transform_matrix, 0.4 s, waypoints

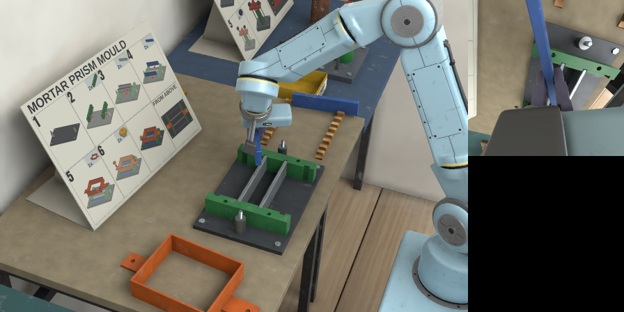R 549 -90 913, 14 -29 -95, -89 -46 0, 12. Camera 102 1130 1893, 29 -72 -63, -92 -39 2
matrix: 0.435 -0.889 0.144 0.549 -0.841 -0.458 -0.288 -0.090 0.322 0.004 -0.947 0.913; gripper: 0.012

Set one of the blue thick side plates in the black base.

matrix: 0.013 -1.000 0.002 0.576 -0.945 -0.013 -0.326 -0.012 0.326 0.003 -0.945 0.892; gripper: 0.000
